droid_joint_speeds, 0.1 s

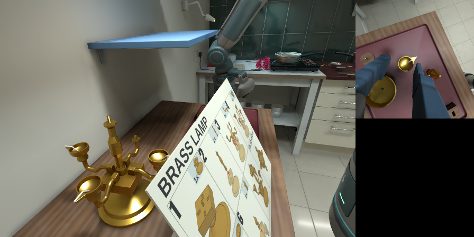R joints 14 46 98 -32 45 -56, 551 -230 76, -15 -35 -93, -92 40 0, 56. Torso joints 253. Base. Camera 300 524 412, 53 -72 -45, -82 -57 -5

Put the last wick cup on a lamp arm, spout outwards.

[-0.03, 0.00, 0.01, 0.00, -0.01, 0.03, 0.38, 0.000, 0.000, 0.000, 0.00]
